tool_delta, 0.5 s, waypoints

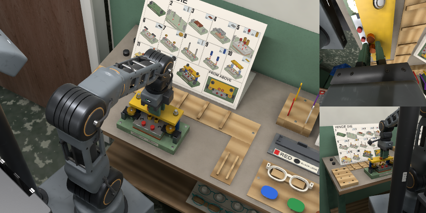R 5 1032 809, 1 100 0, 49 0 87, 16. Base. Camera 1152, 1 78 62, 100 -1 0

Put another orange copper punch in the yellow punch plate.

R500500511500500500484 B500500500
